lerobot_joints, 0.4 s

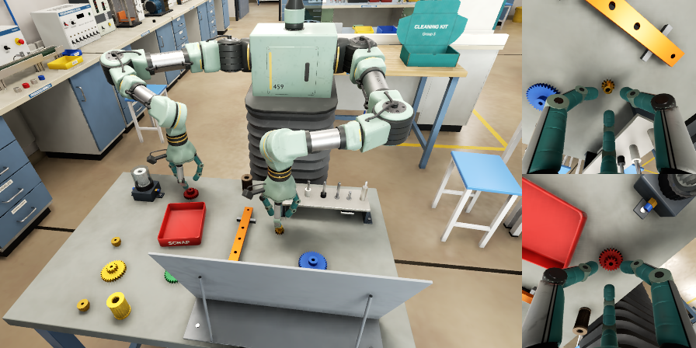R joints 96 67 -113 128 -126 89 27, 366 -325 72, 0 0 -100, -99 -14 0, 38, tips 0 -27 146, 24 14 147, -24 14 147. L joints 82 11 -93 88 -130 103 -75, 493 -6 66, 0 0 -100, -50 -86 0, 38, tips 0 27 146, 23 -13 146, -24 -14 147. Torso joints 359. Base. Camera 1098 45 687, -78 -13 -61, -14 99 -3
{"right_j1.pos": 96.1, "right_j2.pos": 67.3, "right_j3.pos": -113.4, "right_j4.pos": 127.9, "right_j5.pos": -125.6, "right_j6.pos": 88.6, "right_j7.pos": 27.4, "right_grip.pos": 27, "right_thumb_x.pos": 0.0, "right_thumb_y.pos": -26.8, "right_thumb_z.pos": 146.4, "right_index_x.pos": 23.7, "right_index_y.pos": 13.8, "right_index_z.pos": 146.8, "right_middle_x.pos": -23.6, "right_middle_y.pos": 14.2, "right_middle_z.pos": 146.7, "left_j1.pos": 82.2, "left_j2.pos": 11.4, "left_j3.pos": -93.0, "left_j4.pos": 88.4, "left_j5.pos": -129.7, "left_j6.pos": 102.8, "left_j7.pos": -74.7, "left_grip.pos": 27, "left_thumb_x.pos": 0.0, "left_thumb_y.pos": 27.0, "left_thumb_z.pos": 146.4, "left_index_x.pos": 23.0, "left_index_y.pos": -13.3, "left_index_z.pos": 146.3, "left_middle_x.pos": -23.5, "left_middle_y.pos": -13.6, "left_middle_z.pos": 146.5, "t1.pos": 358.5, "forward.pos": 0.0, "left.pos": 0.0, "turn_left.pos": 0.0}

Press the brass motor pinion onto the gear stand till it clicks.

{"right_j1.pos": 95.8, "right_j2.pos": 67.6, "right_j3.pos": -113.7, "right_j4.pos": 127.7, "right_j5.pos": -126.0, "right_j6.pos": 88.1, "right_j7.pos": 26.4, "right_grip.pos": 27, "right_thumb_x.pos": 0.0, "right_thumb_y.pos": -26.3, "right_thumb_z.pos": 146.3, "right_index_x.pos": 24.1, "right_index_y.pos": 14.0, "right_index_z.pos": 146.7, "right_middle_x.pos": -23.9, "right_middle_y.pos": 14.4, "right_middle_z.pos": 146.5, "left_j1.pos": 82.2, "left_j2.pos": 11.5, "left_j3.pos": -93.0, "left_j4.pos": 88.5, "left_j5.pos": -129.8, "left_j6.pos": 102.8, "left_j7.pos": -74.7, "left_grip.pos": 26, "left_thumb_x.pos": 0.0, "left_thumb_y.pos": 26.5, "left_thumb_z.pos": 146.3, "left_index_x.pos": 23.1, "left_index_y.pos": -13.4, "left_index_z.pos": 146.2, "left_middle_x.pos": -23.6, "left_middle_y.pos": -13.2, "left_middle_z.pos": 146.5, "t1.pos": 358.5, "forward.pos": -0.1, "left.pos": -0.1, "turn_left.pos": 0.0}
